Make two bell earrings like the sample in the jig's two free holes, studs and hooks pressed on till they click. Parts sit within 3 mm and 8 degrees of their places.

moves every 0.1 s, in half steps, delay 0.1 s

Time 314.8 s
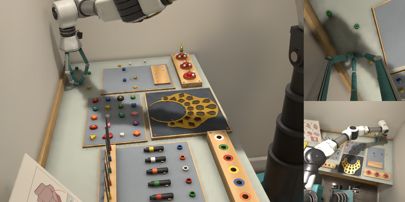C532 R418662553500600500568499427007t500491699i508504699m490505700e486566493

Ri495501499
hold
R508484497502500501500
R512464496503504499500
R532448491508510497500
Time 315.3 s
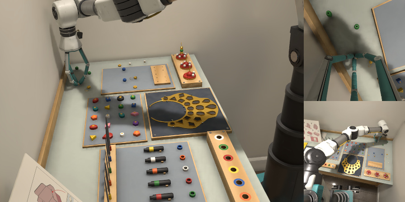C532 R419659553501600500568500426007t500491699i508505700m490505700e485565491

R566446486515520491500
R600456478521530485500
R620468476525538482500e473434376
R627478474530544480500e480426390
R629486475534548479500
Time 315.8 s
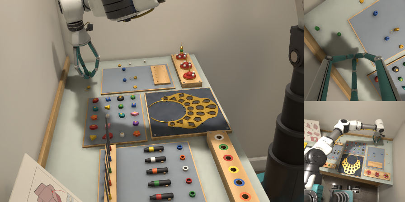C532 R436652550510599512552506415007t500491699i508505700m490505700e479554467

R625492473539548479500
R621492474542550481500
R616492476544548483500
R612492479547548487500
R610494478550548488500
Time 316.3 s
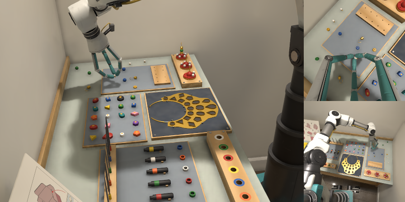C532 R462651547529590533522527406007t500491699i508505700m490505700e478540451

R609496477551546491500
R609496477552544493500
R608496479554542496500
R612496481555540497500
R612496481556538499500
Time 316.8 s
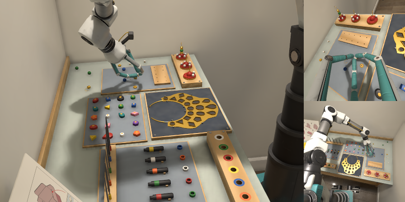C532 R485650544546573551496559419007t500491699i508505700m490505700e479533445

R616496480558536500500
R619494479558532502500
R622496483557530504500
R626496487555526503500
R624500492550522503500
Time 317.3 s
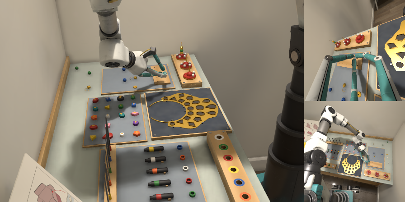C532 R512648541559549565479586454007t500491699i508505700m490505700e479535445

R615504499543516505500
R594510508533512505500
R570514518521508502500
R546514521
R524510516
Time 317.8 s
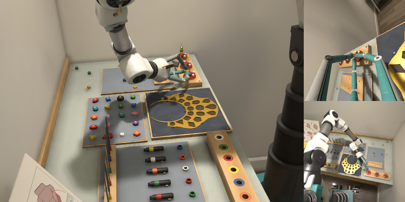C532 R528650543562537569475593472007t500491699i508505700m490505700e479543449

hold
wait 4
R502498501
R501500503
hold
hold
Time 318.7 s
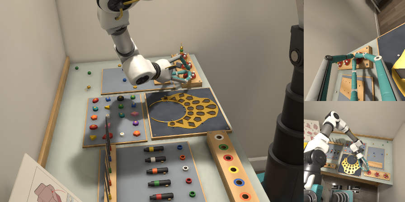C532 R529650544563537569475593472007t500491699i508505700m490505700e479544450

hold
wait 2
R502502501
R502504501
R504508502
R504508500
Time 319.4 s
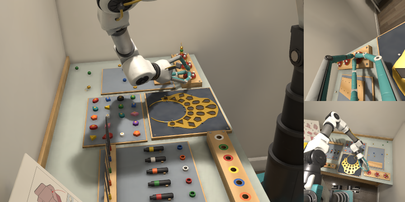C532 R529651545563537569475593472007t500491699i508505700m490505700e479545450

R504510500
R503508499
R502508501
R502506501
R504504502
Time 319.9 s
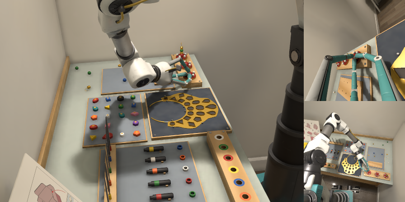C532 R529653545563537569475593472007t500491699i508505700m490505700e479547451

hold
hold
hold
hold
Ri497500499m503499499
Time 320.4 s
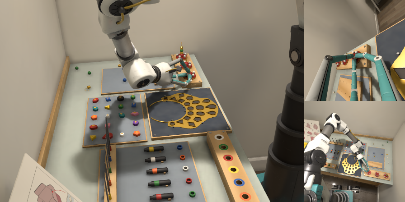C532 R529654545563537569475593472007t500491699i508505700m490505700e479547451

Ri499500500m500501500
Rt500499500i501501500m499501500
R501494498t500498500i501501500m499501500
R498492495t500497500i502501500m498502500
R495488491t500497500i502501500m498502500
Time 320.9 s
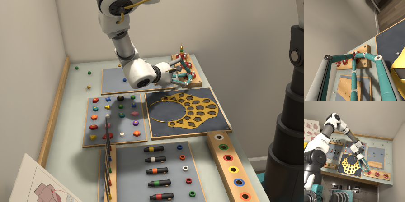C532 R529653544563537569475593472012t500489699i511506700m488506700e479547451

R489488485t500494500i505503500m496503500
R484488481m497502499
R487490484
hold
R500496496
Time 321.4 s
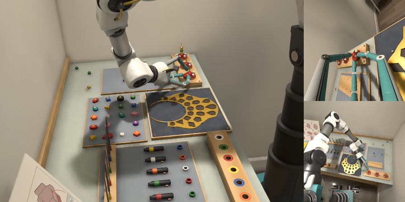C532 R526652542563537569475593472022t500483699i515508700m484508699e479544449

Rm501500500
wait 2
Rt500484500i502502499m498501500
hold
Rt500484500m498501500
Rt500490500i501500500
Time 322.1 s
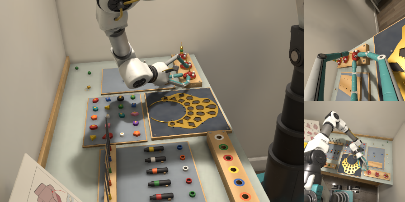C532 R526652542563537569475593472036t500466699i517510699m483509699e479544449

hold
hold
hold
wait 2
R486486497497498501500
R470474499492496503500
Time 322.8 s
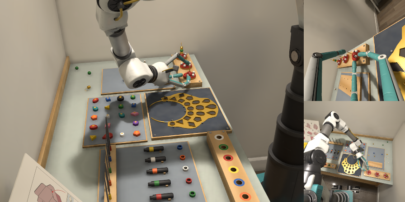C532 R525651541562538569475593471040t500460699i517510699m483510699e479544449

R447468519483492506500
R435472549474490506500
R425480573466484510500
R424484586461480512500
R428486587460476514500
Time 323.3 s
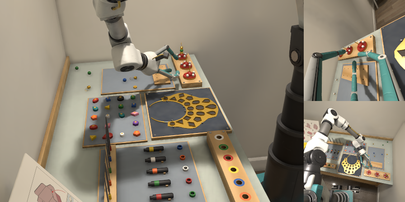C532 R513648550555552565474585454040t500460699i517510699m483510699e479538447

R434486583462474515500
R439486581463474515500
R444486579465472516500
R446488579465470516500
R444488583466468519500
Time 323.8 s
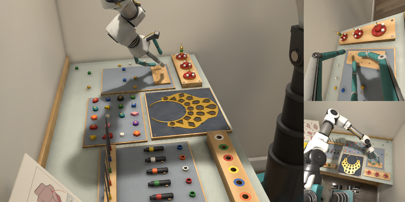C532 R499647566539573556476567430040t500460699i517510699m483510699e478540451

R438490587466464521500
R432490591465462522500
R429490594467460523500
R428494596471462523500e508570596
R432498593476466522500
